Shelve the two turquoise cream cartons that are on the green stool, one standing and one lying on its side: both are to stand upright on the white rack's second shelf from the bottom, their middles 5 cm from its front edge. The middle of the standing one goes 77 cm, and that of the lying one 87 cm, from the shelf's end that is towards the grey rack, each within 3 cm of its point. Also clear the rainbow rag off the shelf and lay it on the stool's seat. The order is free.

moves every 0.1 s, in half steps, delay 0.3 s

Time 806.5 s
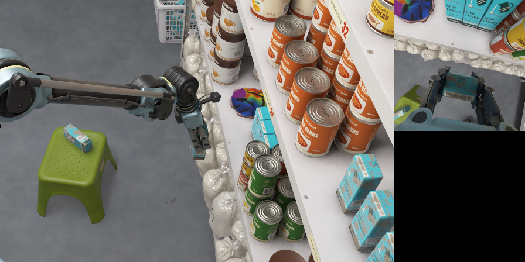C550 R530819503530595504514500401052

R581498509
R570508512
R558516510
R539524508
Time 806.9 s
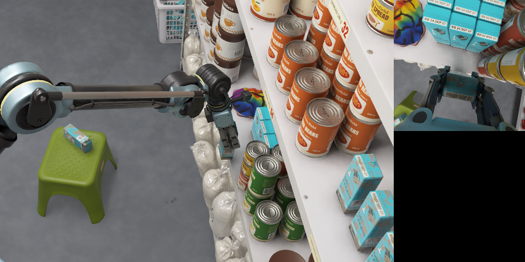C550 R551814501530595504514500401052

R519532506
R506530504
R499522503500502500500
R496510501
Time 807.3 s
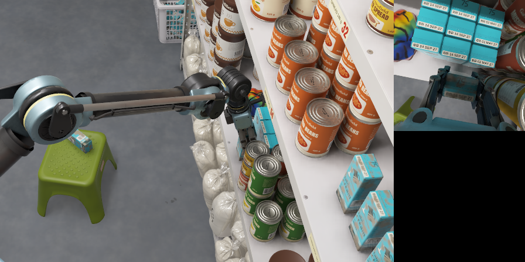C550 R564818503531595504514500401052

hold
hold
R498506501501500502516
hold
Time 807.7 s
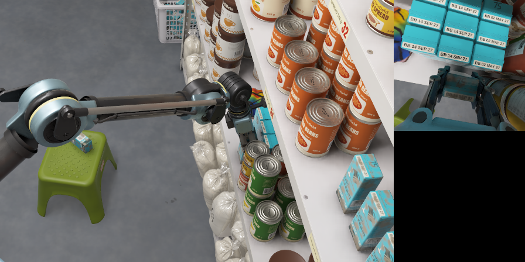C550 R565822503531595504513500401053

hold
hold
R485496501
R463494498
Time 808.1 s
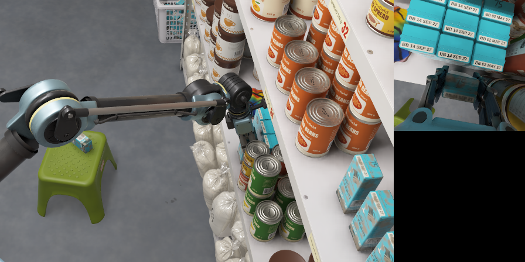C550 R565823503531595504513500401068

R439490493
R419488491
R404494498498496501500
R395506508496488501500
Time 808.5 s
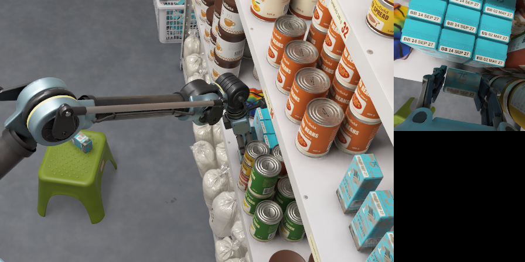C550 R561823502531595504513500401069

R398518522496478501500
R410530534494470502500
R422538543493464504500
R427540546493462504500
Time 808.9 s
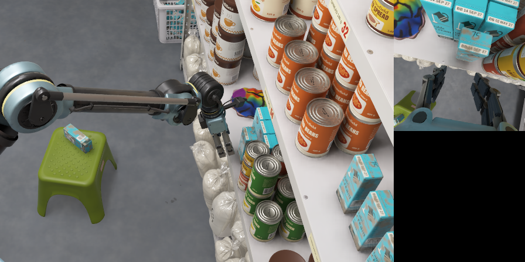C550 R542823502531595505517499401069

R429540545492462503495
R428540543492462503500
R428538543493462504500
R428538543493462504500
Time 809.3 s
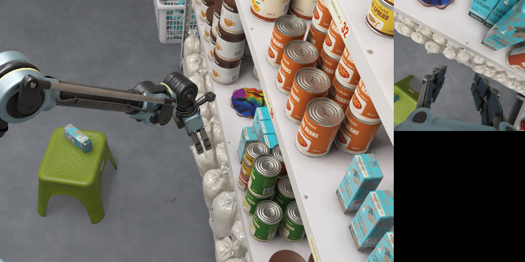C550 R524830510528596508541496409069

R428540543492462503500
R428540543492462503500
R430538543495462504500
R428538543495462504500
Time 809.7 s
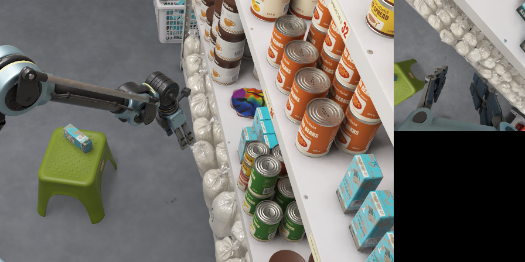C550 R509839519524597511565492424064

R428538543492462503500
R428540543492462503500
R430540543493462504500
R430540543495462504500
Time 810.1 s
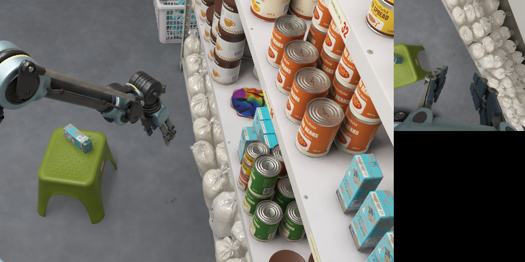C550 R494848528519597512584490446064

R428538543494462502500
R429538541492464503500
R428538543492464503500
R428540543494462502500
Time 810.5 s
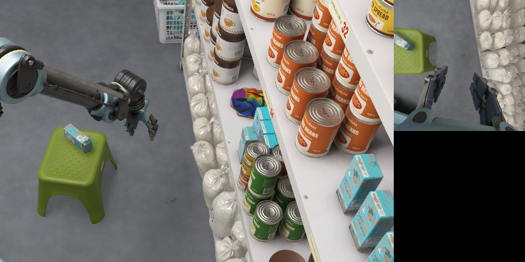C550 R478857538514598512596490473064

R430540543495462504500
R429538541493462504500
R427538541492462503500
R428540543494462502500
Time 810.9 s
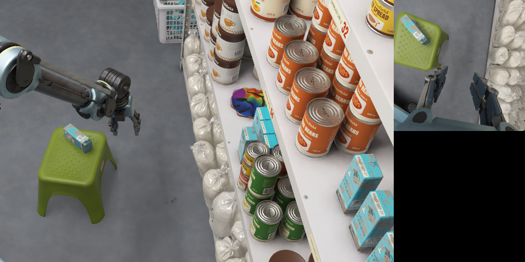C550 R463865547510599511599490501064

R430540543494462502500
R430540543492462503500
R429540541492462503500
R429542541493462504500
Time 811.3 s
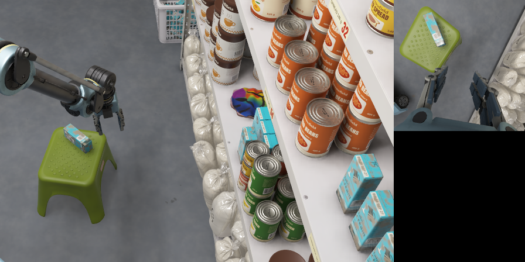C550 R448874556506600508595492530064

R431546540495464504500
R432550542494464502500
R434552541494468502500
R441556537496476501500
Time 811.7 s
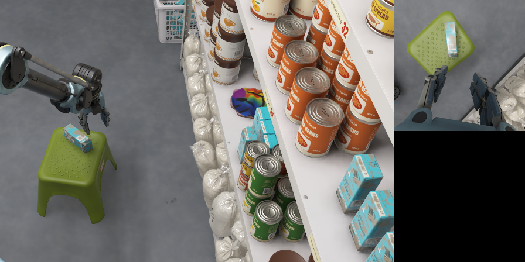C550 R433883565502600504583496556064

R453556529498486501500
R470550518
R486536509
R495516504
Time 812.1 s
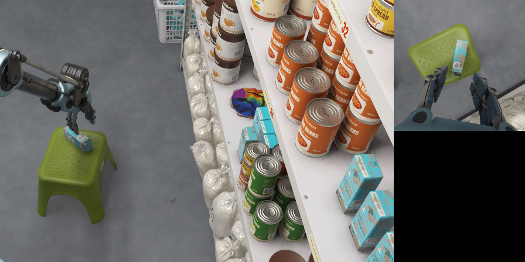C550 R419895573501600500568499574064

hold
hold
hold
R496518501500498500500
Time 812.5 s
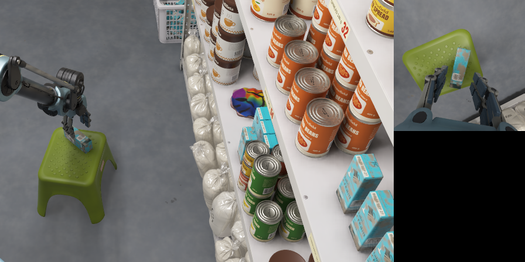C550 R415903576501600500566500575064

R495536504
R494552506
R493558504
R493556504
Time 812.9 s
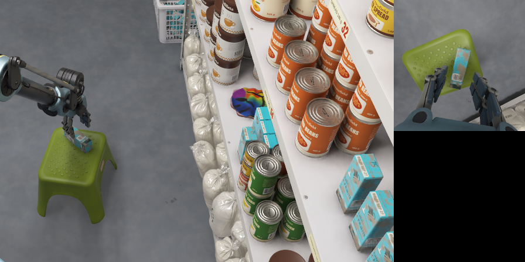C550 R414904576500600500565500576064

R495548504500500500490
R497536503
R497526503
R499514503
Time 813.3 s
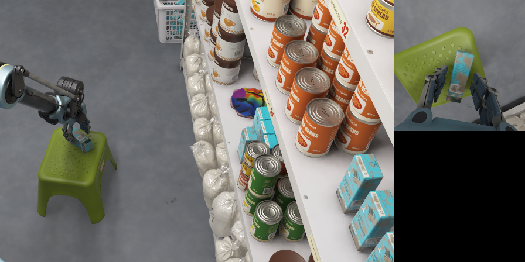C550 R413916577500600500565500576064

hold
hold
R498498501500500500480
hold
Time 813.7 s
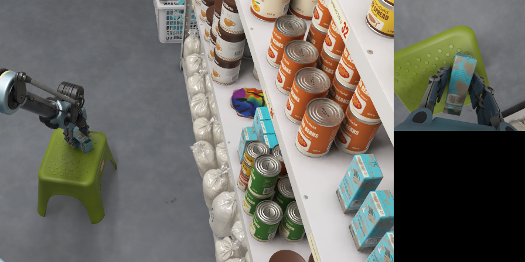C550 R413922577500600500565500576054

hold
R500500500
R500494500
R500484500500500500496
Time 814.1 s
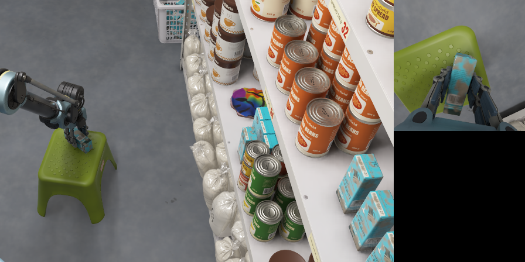C550 R412922577500600500565500576037

R500470500
R500460500
R500456500
R498458501
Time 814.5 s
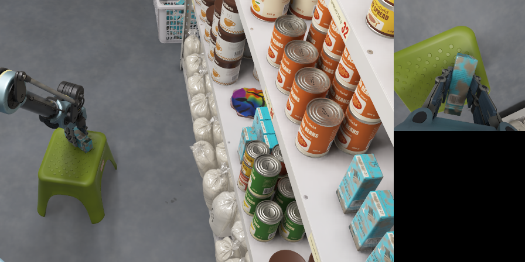C550 R413921577500600500565500576037

R498470501
hold
hold
hold
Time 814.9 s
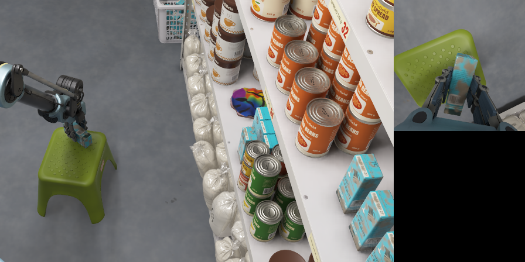C550 R413912577500600500565500576037

R506476498
R515452495504504499500
R533440487511510496500
R552442478519518494500
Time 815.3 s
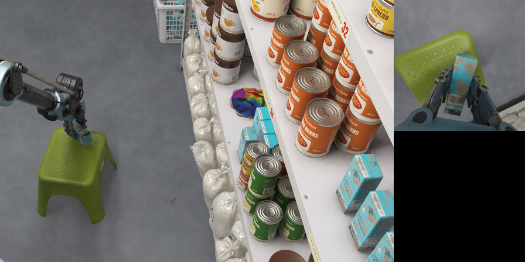C550 R412911577500600500565500576037

R563446473523522492500
R563452473525524492500
R563454475527526491500
R561456475528526490500
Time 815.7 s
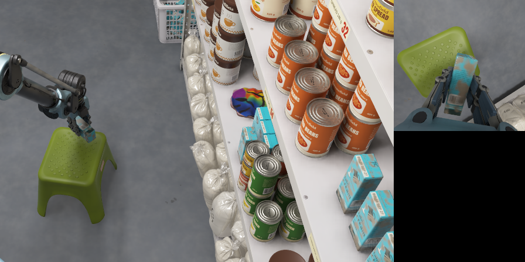C550 R419900575503600508571492570037

R563454473528526490500
R561454473527526491500
R561454475527526493500
R561456475527526493500
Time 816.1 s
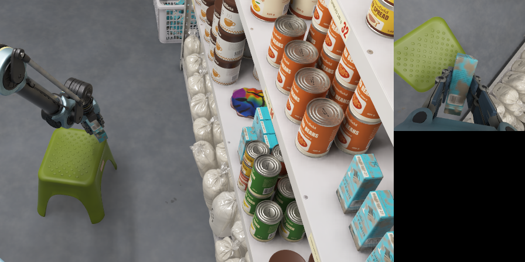C550 R433890569512596526581475553037

R563454475528528490500
R561456475528528490500
R561454473527526491500
R561454473527526491500
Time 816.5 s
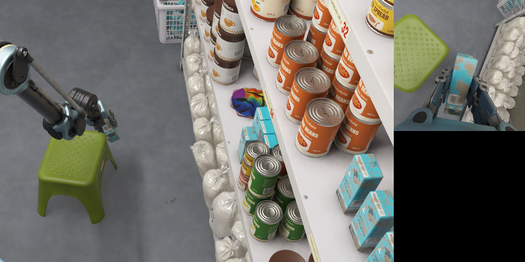C550 R447880563524588542588462530037

R563454473527526491500
R561456473527526491500
R561456475528526490500
R561454475528528489500
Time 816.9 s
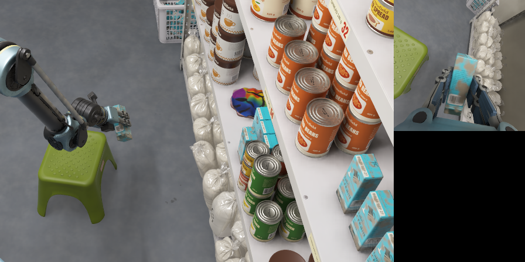C550 R460871557538576553588453503037

R561454473527528491500
R563454473527526491500
R563456473528526490500
R561454473528528490500
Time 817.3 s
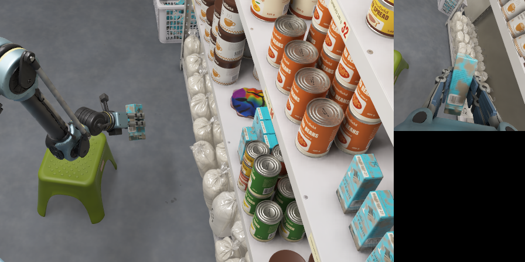C550 R474861551554561558583450476037

R561454473528528490500
R561454473528526489500
R561454473526526489500
R563454473527528491500
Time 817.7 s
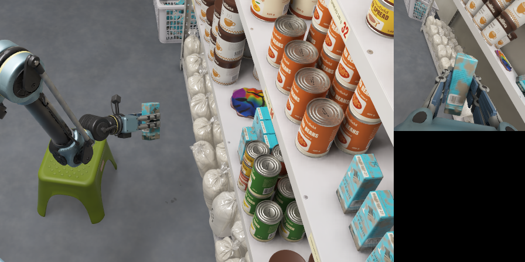C550 R488852545568546557573453450037

R563454473528528490500
R561456473528528490500
R561454473528528490500
R563454473528528490500
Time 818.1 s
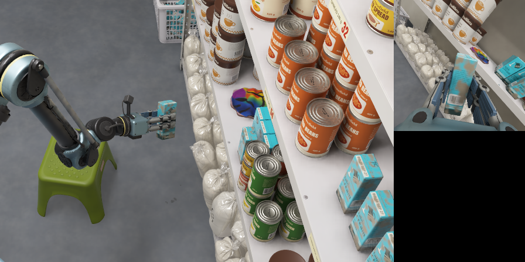C550 R501842539581531550558462429037

R563456473528528489500
R563456473528528489500
R568458475528528490500
R575460477527526491500
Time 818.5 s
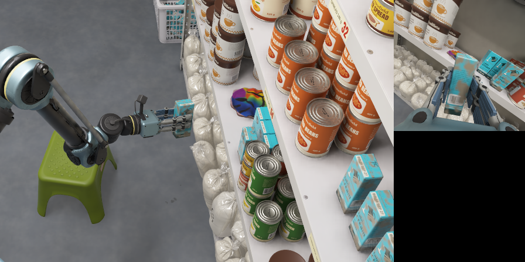C550 R515832533591516538541476412037

R585464482522522490500
R592470486516518492500
R594484496
R587494502
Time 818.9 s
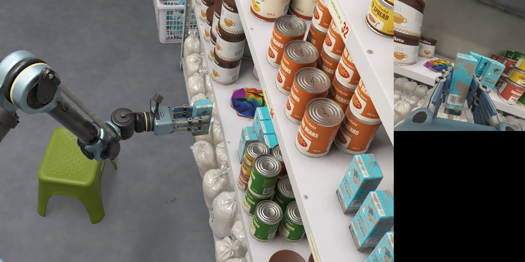C550 R529824527598504521521493403037

R575502509
R565506510
R547514509500500500500
R531524504
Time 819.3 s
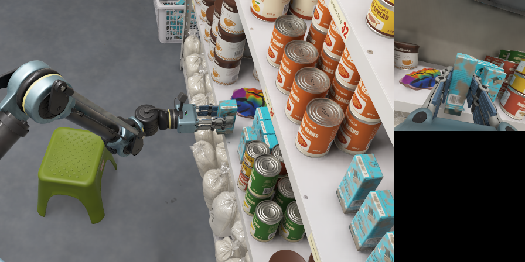C550 R549820526599500514514500401037

R516526503
R505520503
R499510503
hold
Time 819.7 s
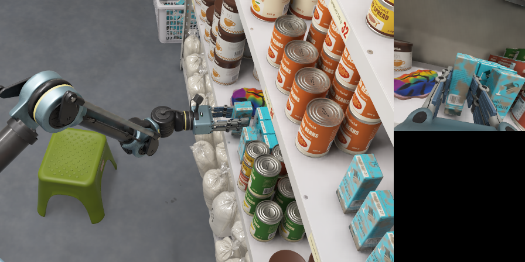C550 R560824527599500514514500401037

hold
R499502503500500500516
hold
hold
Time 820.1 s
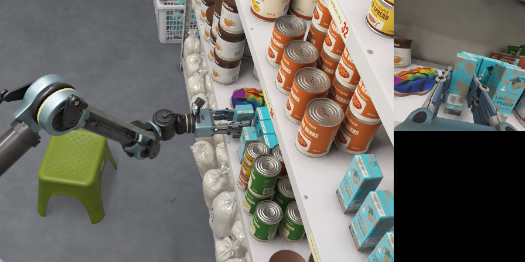C550 R561827527599500514514500401037

hold
R489496498
R469494496
R450492496
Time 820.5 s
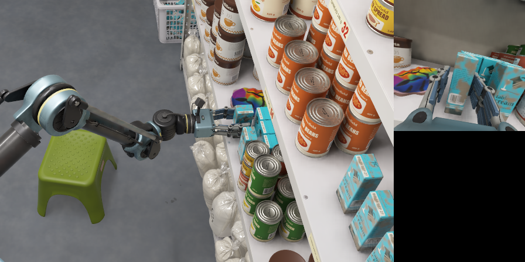C550 R561827528599500514514500401053

R435490494499500504500
R427486503498502511500
R427484529497502522500
R444484555497500528500
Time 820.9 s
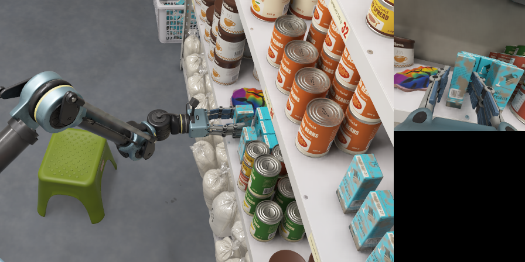C550 R555826527599500514514500401053

R467484577496500531500
R493486585496500531500
R512490587495500529500
R536494575495500529503
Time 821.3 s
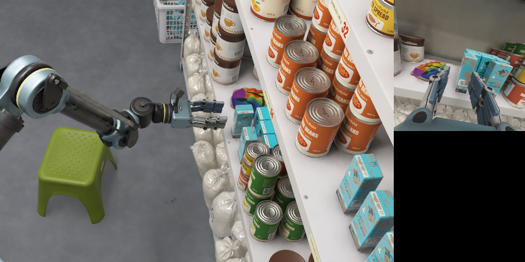C550 R541823532598514513513500401053

R556500561498498530500
R570506546497498528500
R572506537496498527500
R565506529498500520500
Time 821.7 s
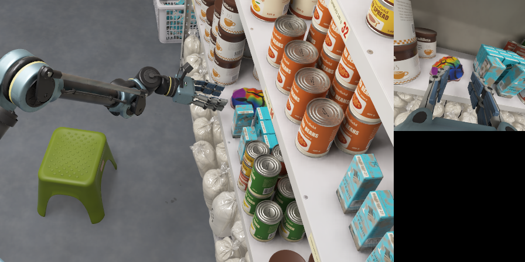C550 R543822550593536511513499401056

R554504522499500511500
R534502514499498504500
R516500505
R504500501502500499500
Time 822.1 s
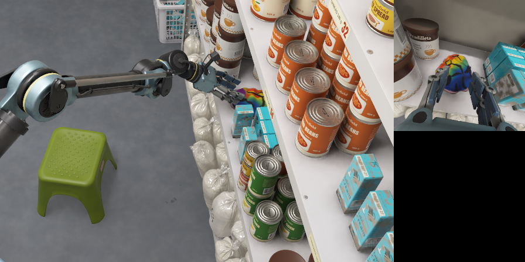C550 R557823558584554510513499401056

hold
hold
R513506502
R530512507
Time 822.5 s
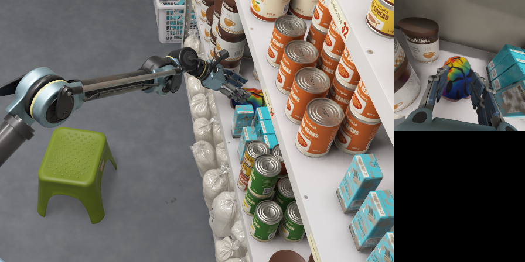C550 R562824560582556511513500401056

R543520509
R548522511
R547526509
R540528507
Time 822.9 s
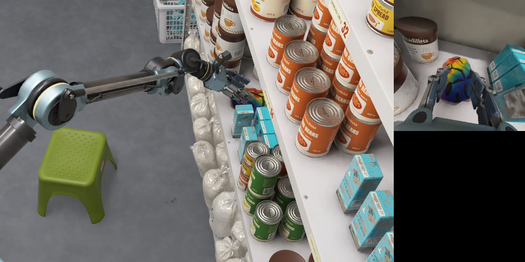C550 R565825561582556511513500401056

R532528506
R521528506
R511524502
R505516503500500500460
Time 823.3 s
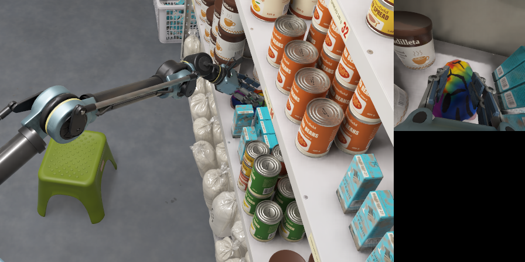C550 R575831563582556511513500401056

R501508502500500500490
R498506501500500500490
R496506501500500500490
R496504501500500500490
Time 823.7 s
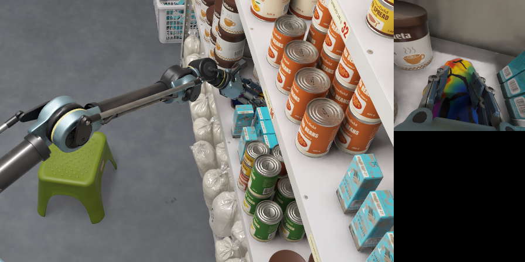C550 R579836563582556511513500401051

R496504501500500500490
R496502501500500500490
R494502502499500503490
R494500500499500503490
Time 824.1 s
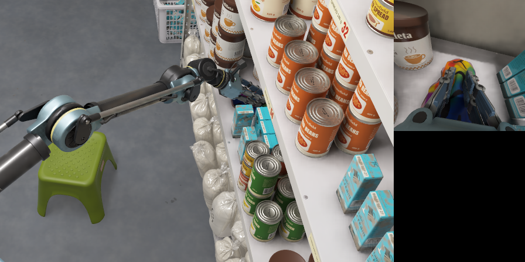C550 R578835563583555511513500401030

R489490499500500500490
R483478499500500500490
R477460499500500500495
R474450498500500500495
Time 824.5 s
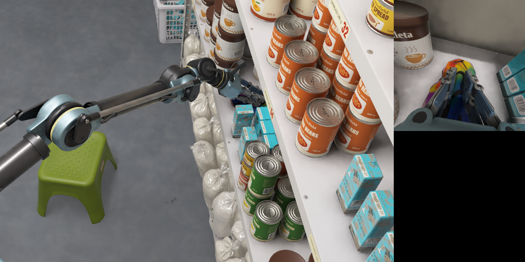C550 R578835563582556511513500401019

R473450496
R476458498
R485474499
hold
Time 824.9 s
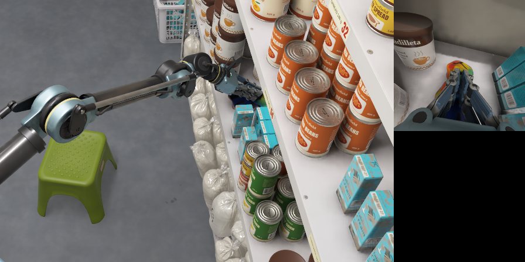C550 R573828563582555511513500401006

hold
hold
hold
R498498501
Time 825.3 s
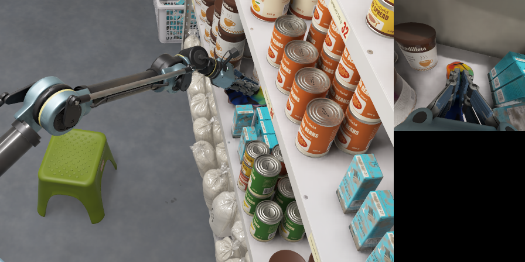C550 R570823562582556511513500401006

hold
R496496501
hold
R499498503
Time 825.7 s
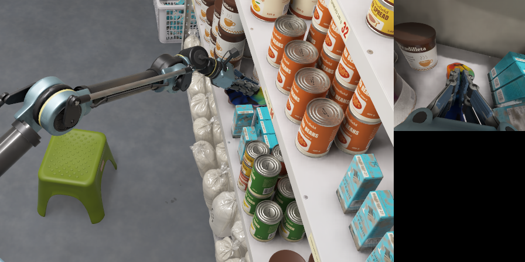C550 R570823562582556511513500401006

hold
hold
hold
hold
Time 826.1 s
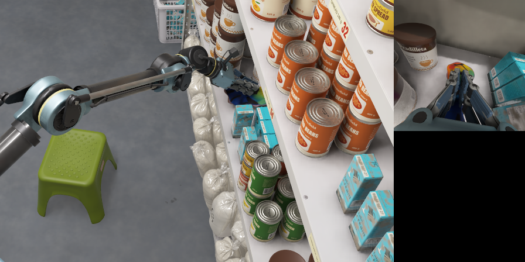C550 R570823562582556511513500401006

hold
hold
hold
hold
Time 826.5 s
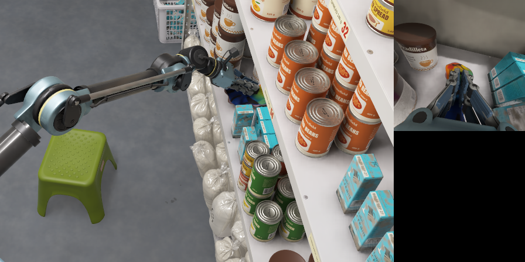C550 R570823562582556511513500401006

hold
hold
hold
hold
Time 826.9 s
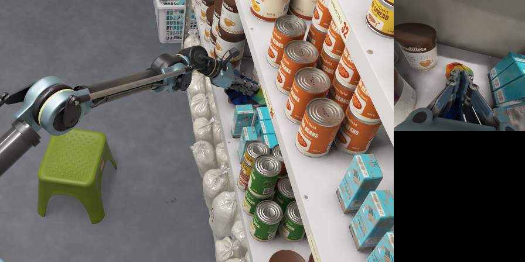C550 R570823562582556511513500401006

hold
hold
hold
hold
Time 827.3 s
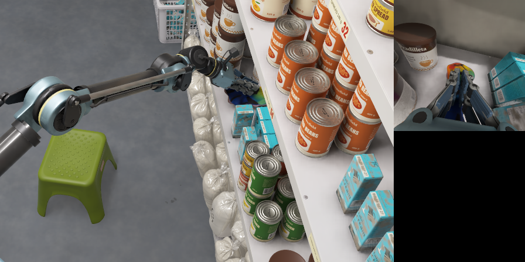C550 R570823562582556511513500401006

hold
hold
hold
hold
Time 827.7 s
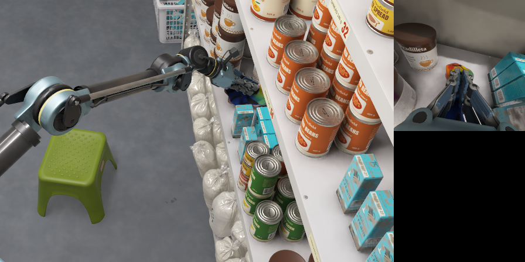C550 R570823562582556511513500401006

hold
hold
hold
hold
